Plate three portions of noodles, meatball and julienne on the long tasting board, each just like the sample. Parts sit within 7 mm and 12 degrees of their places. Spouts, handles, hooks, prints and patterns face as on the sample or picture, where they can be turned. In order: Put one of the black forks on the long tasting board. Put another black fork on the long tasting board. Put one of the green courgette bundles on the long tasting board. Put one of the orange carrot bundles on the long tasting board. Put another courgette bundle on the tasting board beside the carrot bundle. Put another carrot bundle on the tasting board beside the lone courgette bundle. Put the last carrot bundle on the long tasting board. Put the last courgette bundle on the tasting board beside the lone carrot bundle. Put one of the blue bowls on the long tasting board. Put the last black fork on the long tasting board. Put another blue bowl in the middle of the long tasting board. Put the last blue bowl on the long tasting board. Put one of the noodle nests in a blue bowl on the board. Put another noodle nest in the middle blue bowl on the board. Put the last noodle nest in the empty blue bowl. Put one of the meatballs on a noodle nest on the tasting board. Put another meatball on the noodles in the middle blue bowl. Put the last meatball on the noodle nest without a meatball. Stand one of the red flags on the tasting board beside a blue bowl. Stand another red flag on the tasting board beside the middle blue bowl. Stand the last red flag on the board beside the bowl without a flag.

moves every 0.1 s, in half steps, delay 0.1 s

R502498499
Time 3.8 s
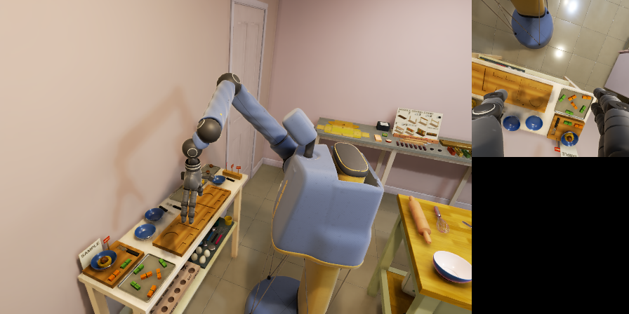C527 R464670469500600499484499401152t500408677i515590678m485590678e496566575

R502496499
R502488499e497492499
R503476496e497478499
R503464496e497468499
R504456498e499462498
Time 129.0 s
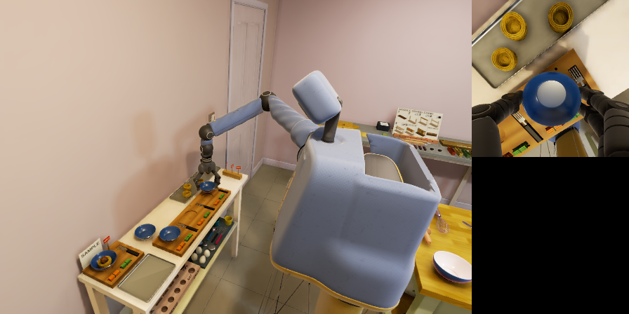C527 R463725583500600501589500545091t500443677i515556678m485556678e547599631

R459498377e408504459
R460498378e408506454
R461500380e406506448
R462504386
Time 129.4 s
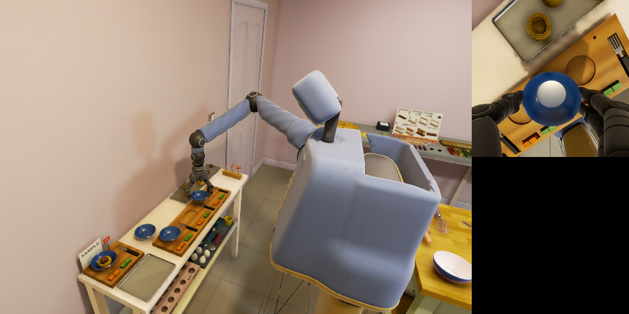C527 R454726558500600500589500545091t500443677i515556678m485556678e526599620

R470506405
R478508428
R489514458
R497516481
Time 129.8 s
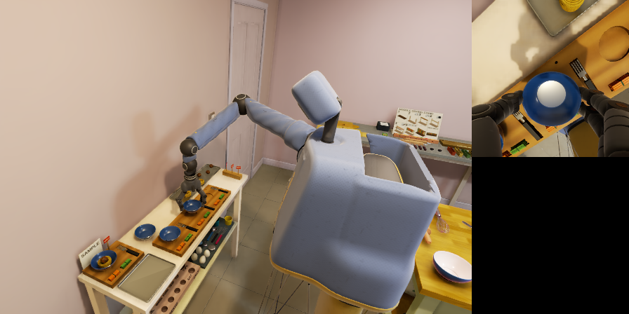C527 R447728539500600500589500545091t500443677i515556678m485556678e513601612

R500510496
R502504499
R502500499
hold
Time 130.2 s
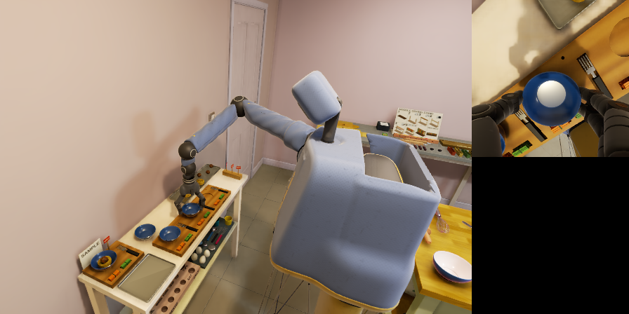C527 R447731539500600500589500545091t500443677i515556678m485556678e513603612

hold
R501498497
hold
hold
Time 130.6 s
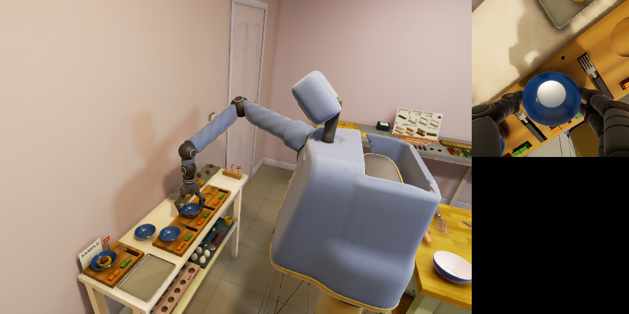C527 R447731539500600500589500545091t500443677i515556678m485556678e513603612

R500504496
R500512496
R500516496
R499512498t500509500i500493500m500492500
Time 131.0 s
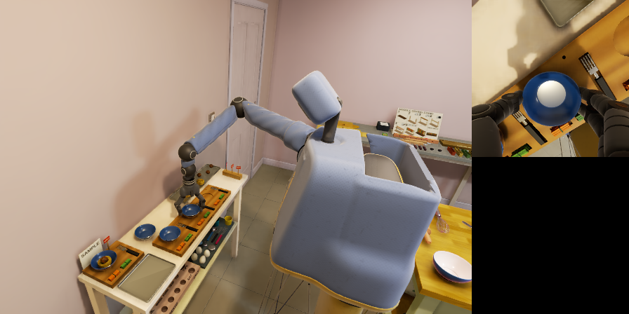C527 R447734538500600500589500545091t500443677i515556678m485556678e512605612

Rt500503500i500498500m500497500
R501498497t500499500i500501500m500501500
Rt500498500i500502500m500502500
Rt500497500i500503500m500503500
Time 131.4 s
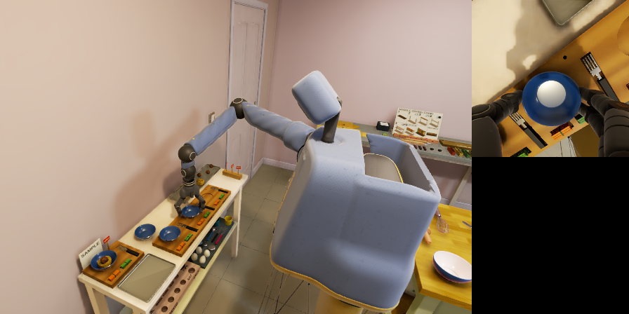C527 R447735538500600500589500545094t500441677i515557678m485558678e512605612

Rt500496500i500504500m500504500
Rt500492500i500508500m500508500
hold
Rm500504500
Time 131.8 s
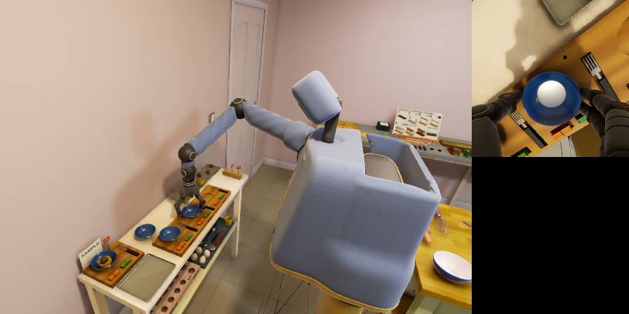C527 R446735538500600500589500545109t500434677i515565678m485565678e512605612

hold
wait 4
R501478497
R494458492e497474495
R464448471
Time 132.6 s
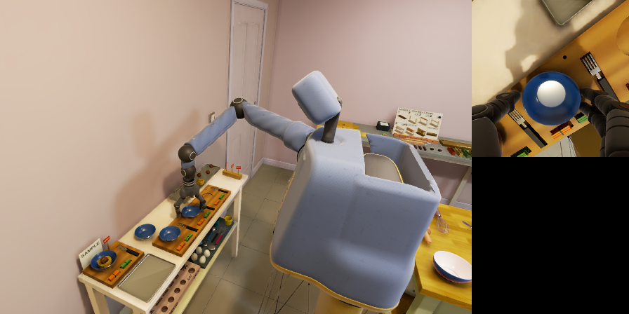C527 R446732538500600500589501545111t500432677i515566678m485566678e512602611

R433452447t500498500i500502500m500502500
R408468429
R397482421502500499500
R393492419e411504405
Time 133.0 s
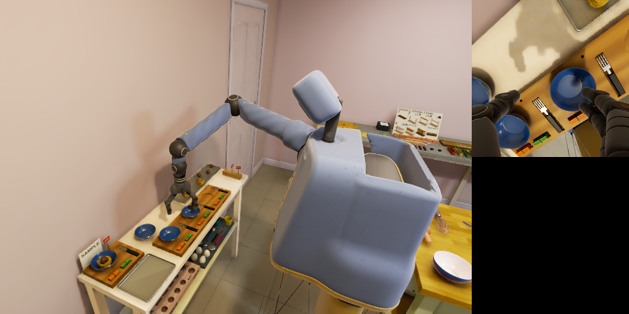C527 R431724527500600500589500545114t500431677i515567678m485567678e497600597

R394496420e416506402
R397498421e422512401
R400502424e430516403
R412506433e442520413
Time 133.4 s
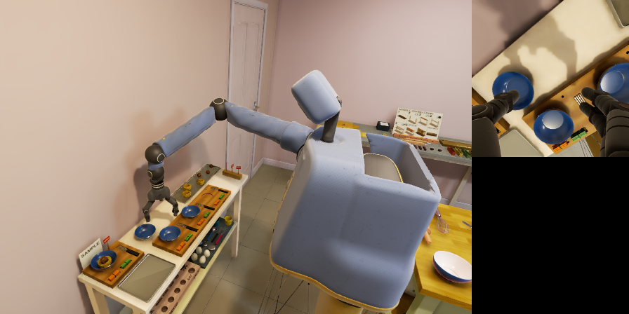C527 R408724511501600500589499545114t500431677i515567678m485567678e480601576

R431510446e456516426
R458514468e474520455
R483518484e488522482
R495512496e495516496
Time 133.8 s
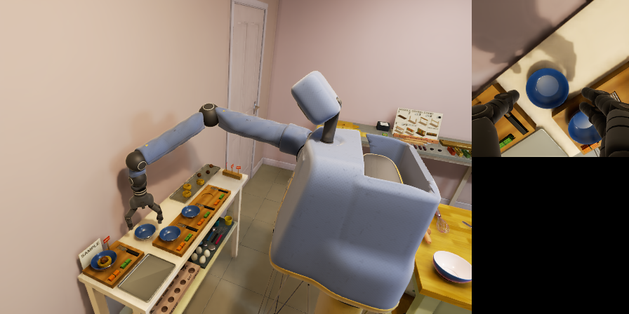C527 R395727501501600500589499545114t500431677i515567678m485567678e473604565

R502508499e497508495
Re499508498
R503500496
hold
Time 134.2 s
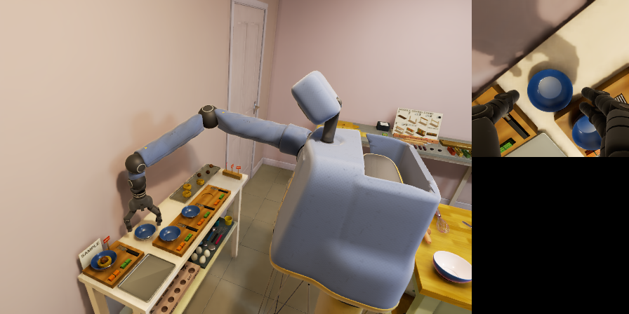C527 R394728501500600500589500545114t500431677i515567678m485567678e473605565

hold
hold
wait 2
R500512500
R500528500
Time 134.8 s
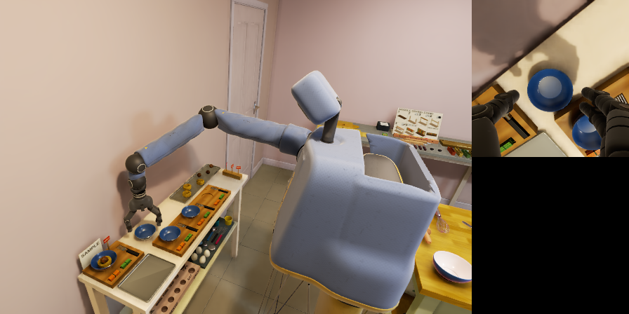C527 R395729501500600500589500545114t500431677i515567678m485568678e473605565

R502536499
R499532498
R501528497
R503522496
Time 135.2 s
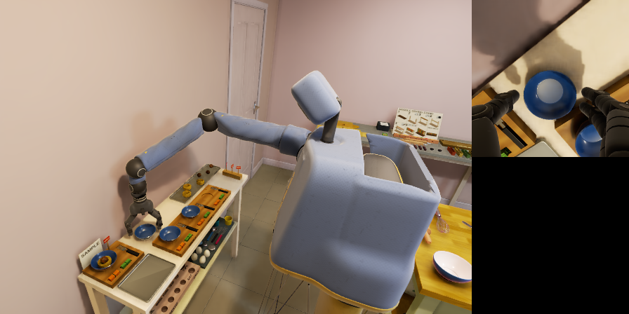C527 R394736501500600500589500545114t500431677i515567678m485568678e472610564

R503510496
R501500497
hold
Rt500510500i500492500m500492500
Rt500513500i500489500m500489500
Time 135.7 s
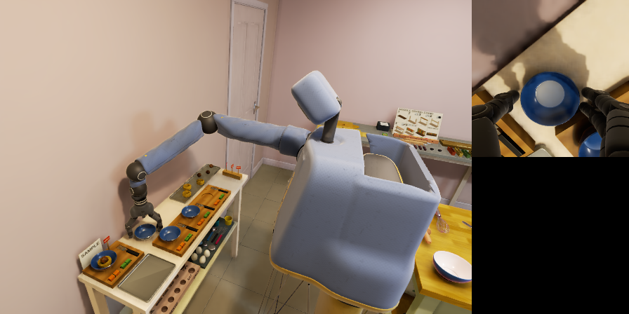C527 R394739501500600500589500545114t500431677i515567678m485567678e472611564

Ri500489500m500489500
Rt500499500i500499500m500499500
Rt500504500i500496500m500496500
Rt500513499i500490500m500490500
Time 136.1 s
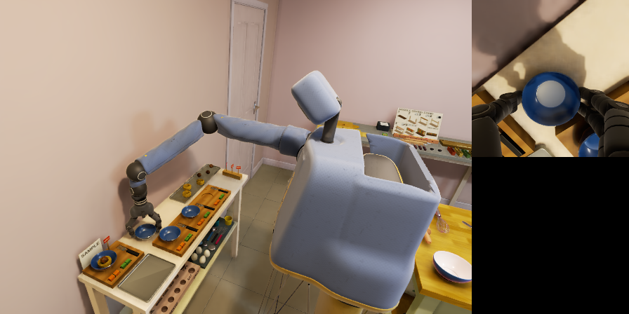C527 R394739501500600500589500545096t500440677i515558678m485558678e472611564

Rt500521498i500484499m500484499
hold
Rt500520498i500482498m500481498
Rt500516499i500484499m500485499
Rt500513499i500488499m500487499
Rt500511500i500490500m500490500
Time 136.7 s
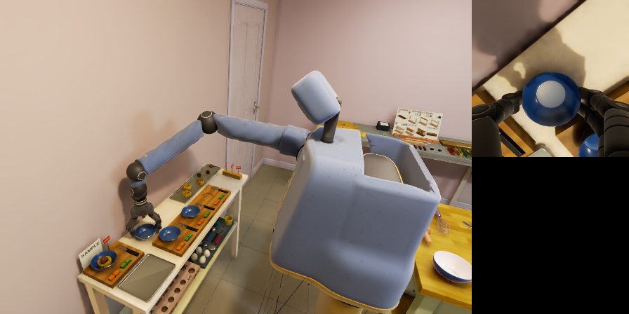C527 R394739501500600500589500545090t500443676i515555678m485556678e472611564

Rt500509500i500492500m500491500
R502488499t500508500i500493500m500493500
R502470499t500508500
R513450511t500509500m500492500
R531434533i500492500m500491500
R554434559t500510500
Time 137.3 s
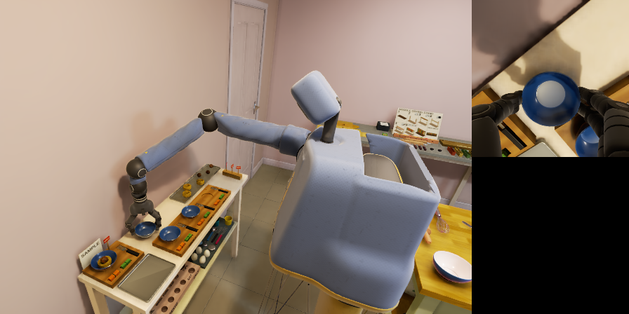C527 R396732503500600500589500545091t500443677i515556678m485556678e475606570

R570448580i500491500e558462587
R580466591e569470595
R583478592e572482593
R584486594e575492589
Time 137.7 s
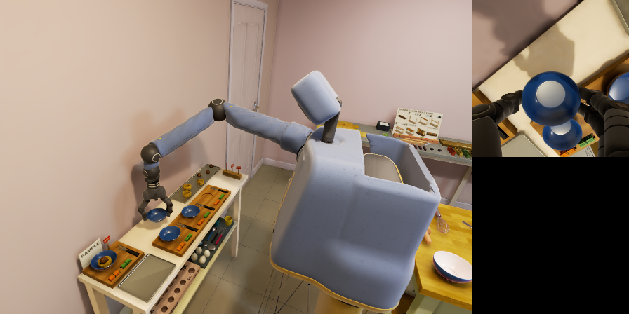C527 R411722521499600500589501545091t500443677i515556678m485556678e490598590

R584490594e580492586
R586496593e586494585
R586496593e587496578
R582496594
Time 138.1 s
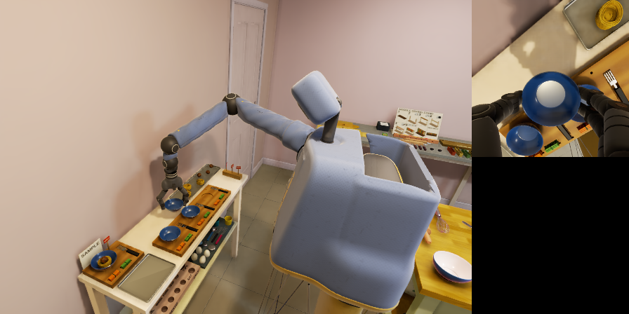C527 R429721541499600500589501545091t500443677i515556678m485556678e509596608

R584498594
R584500594
R584502594e601502562
R582506590e600504556
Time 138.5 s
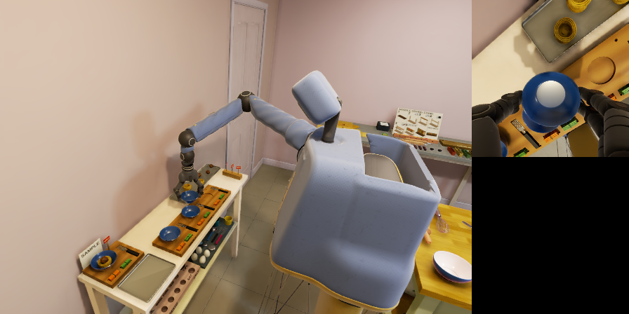C527 R447722562499600500589501545091t500443677i515555678m485556678e531597623

R578510587e600510551
R567516575e585518541
R553524558e565518529
R534526534
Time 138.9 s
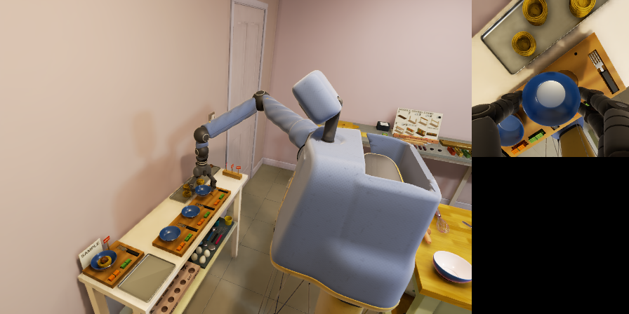C527 R463725580500600500589500545091t500443677i515556678m485556678e549599632

R515522515
R503516501
R500508496
hold
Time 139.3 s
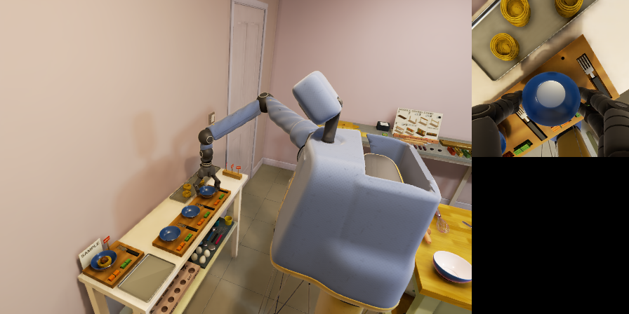C527 R466730583500600500589500545091t500443677i515555678m485556678e550601632

R503498496
hold
hold
R499496498
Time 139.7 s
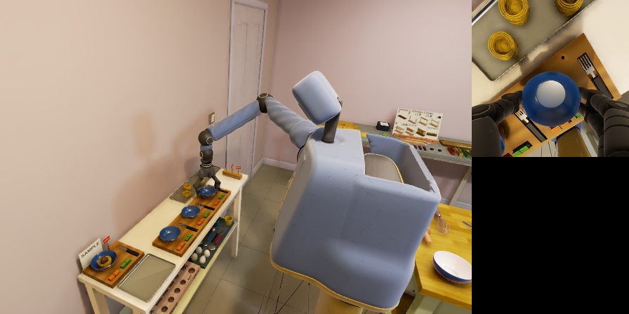C527 R466731583500600500589500545091t500443677i515555678m485556678e550601632

hold
R501496497
R501500497
R501510497
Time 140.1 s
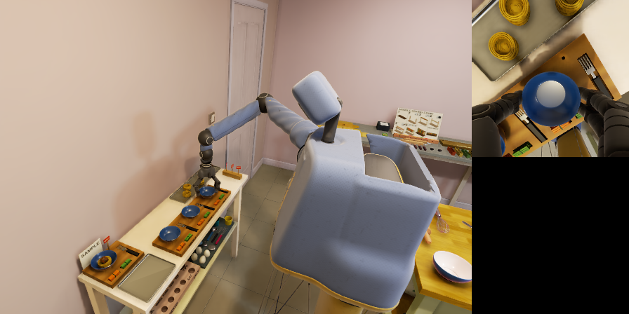C527 R465731583500600500589500545091t500443677i515555678m485556678e550602632

R501516497
R501514497
R501506497t500505500i500496500m500495500
R501500497t500501500i500499500m500499500
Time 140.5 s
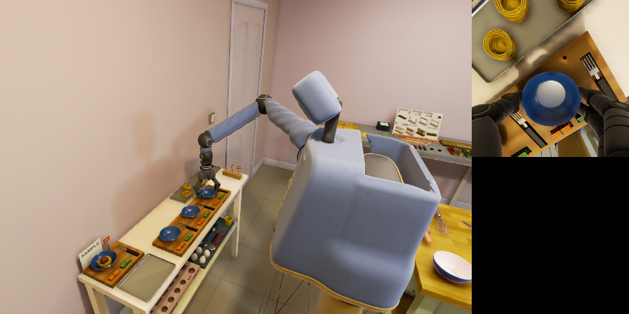C527 R465735583500600500589500545091t500443677i515556678m485556678e549603632

Rt500499500i500501500m500502500
Rt500498500i500503500m500503500
Rt500496500i500504500m500504500
Rt500492500i500508500m500508500
Rt500492500i500508500
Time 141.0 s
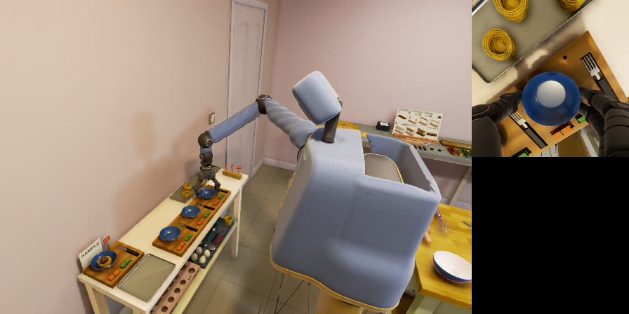C527 R465735583500600500589500545102t500437677i515561678m485562678e549603632

Rt500495500
hold
hold
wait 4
R501478497
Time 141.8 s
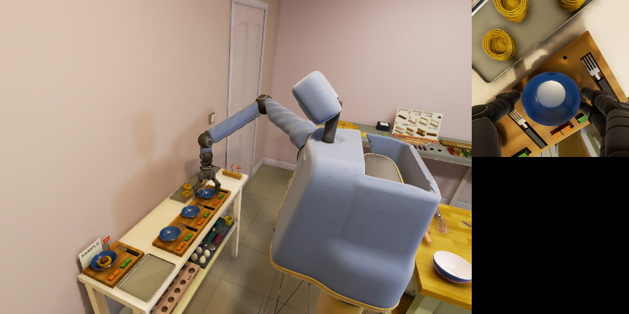C527 R465735583500600500589500545111t500432677i515566678m485566678e549603632

R497460499500498500500
R486452503499494503500
R472456508499490503500t500508500i500496500m500496500e495478496
R460466514499486503500t500516500i500489500m500488500
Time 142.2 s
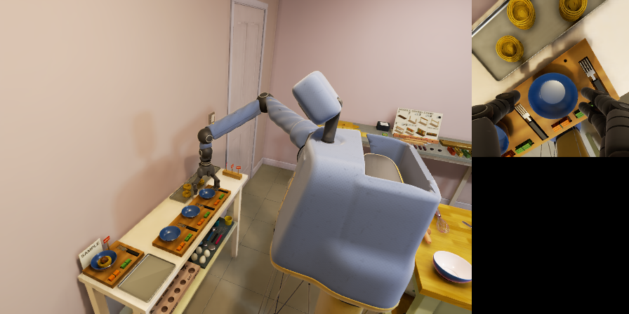C527 R462726584499600500587501549109t500434677i515566678m485565678e550599632

R449478518497484504500t500513500i500488500
R447492519497482504500t500506500i500488500m500488500
R445494520497482504500t500502500i500488498m500488497
R446498518497482504500t500502500i500488493m500488493
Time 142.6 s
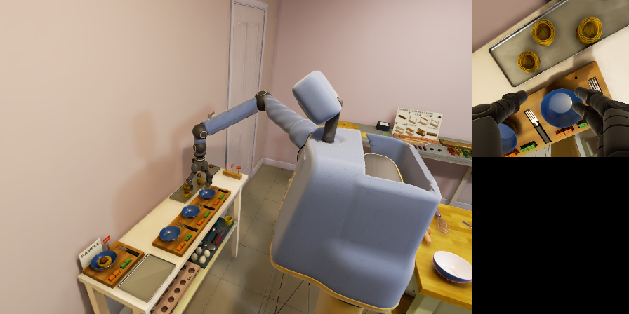C527 R451724589497600497580504560081t500446677i515550678m485550677e546598630

R446500518497482504500t500505500i500488488m500488487e471502488
R449508518498482505500t500510492i500487484m500488485e471504488
R450516517498482505500t500512488i500489489m500489489
R460532514497486504500t500512484i500490494m500489495
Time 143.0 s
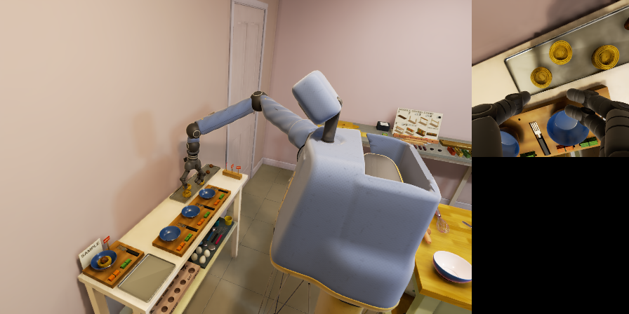C527 R439726593495600495571507570053t500457670i515533661m485533661e539598627

R472542511499490503500t500511489i500491499m500491499
R487540505t500508494i500488500m500489500
R497530499t500505498i500495500m500495500
R503514496t500505500i500495500m500495500
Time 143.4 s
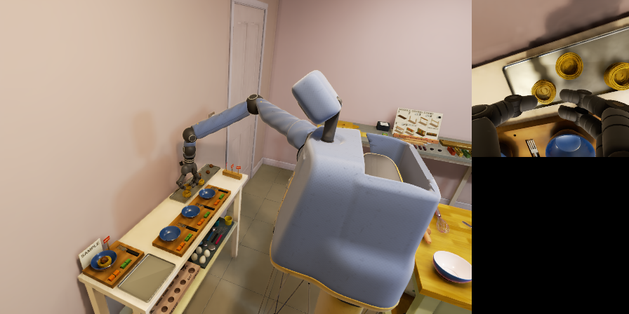C527 R435735595495600494568508573030t500469658i515521660m485522660e535603626

R503502496t500506500m500497500
Rt500506500
Rt500505500i500497500m500497500
Rt500505500
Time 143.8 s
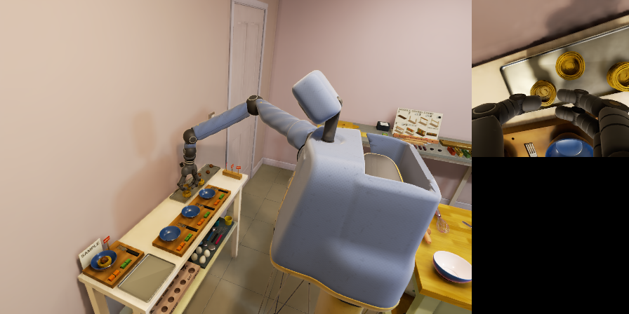C527 R435735595494600494568508573021t500475659i515519660m485519660e535604626

Rt500505500
Rt500505500i500499500
Rt500501499i500498499m500498499
Rt500502500i500499500m500499500
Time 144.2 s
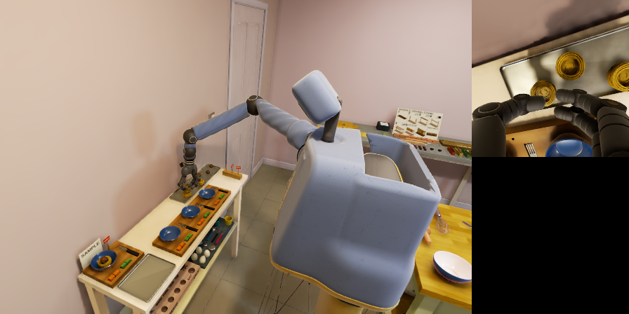C527 R435735595494600494568508573013t500480658i515516660m485516660e535604626

Rt500501500
Rm500501500
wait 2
R503508501
R504518503
R505522502498500501500
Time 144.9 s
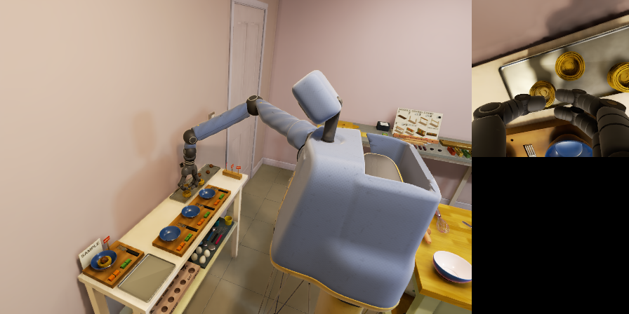C527 R436738595494600494568508573013t500481659i515516660m485517660e535605626

R502520499
R503518496
R503514496
R501506497
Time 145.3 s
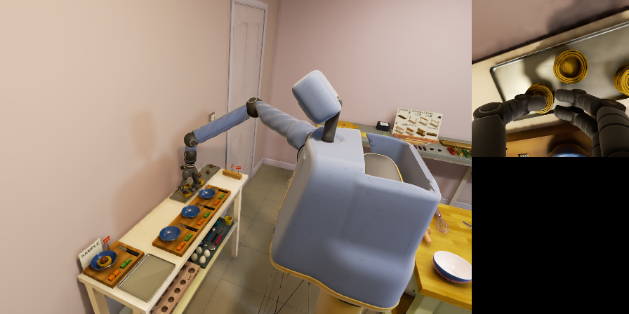C527 R436742596494600493568509573013t500481659i515516660m485517660e535608626

hold
hold
Rt500504500i500496500m500496500
Rt500505500i500495500m500495500
Rt500505500i500495500m500495500
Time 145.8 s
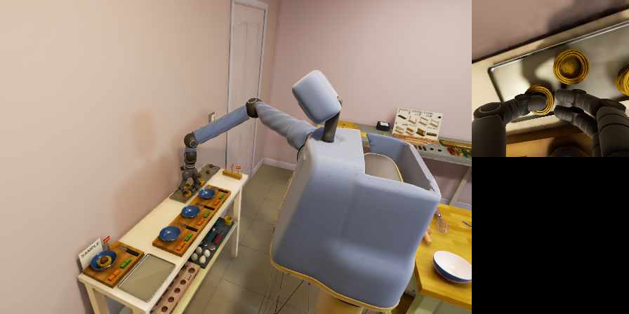C527 R436743596494600493568509573009t500484659i515515660m485515660e535608626

Rt500504500i500495500m500495500
Rt500504500i500495500m500495500
Rt500499500i500499500m500500499
Rt500501498i500498498m500499499
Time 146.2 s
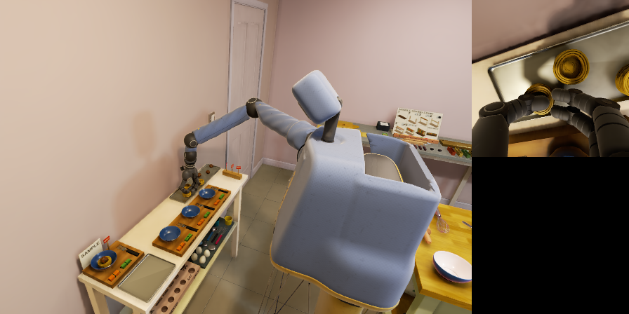C527 R436742596494600493568509573001t500487660i515510661m485511661e535608626

Rt500503497i500497497m500498498
Ri500498498
Rt500504498i500497498
hold
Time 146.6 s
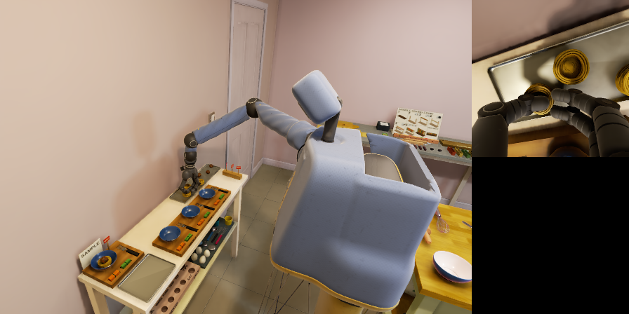C527 R436743596494600493568509573002t500487658i515511660m485511660e535608626

hold
R501478497
R502456492e502476499
R501432468504500498500
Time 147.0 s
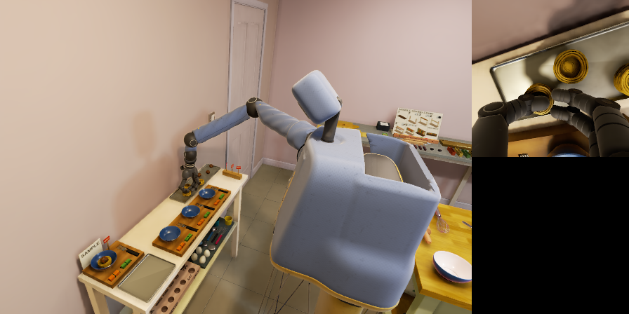C527 R436739595494600493568509573001t500487658i515511660m485511660e536605626

R498420437504500495500
R495428405506500494500
R494448383508500494500
R496470369507498492500e422482451
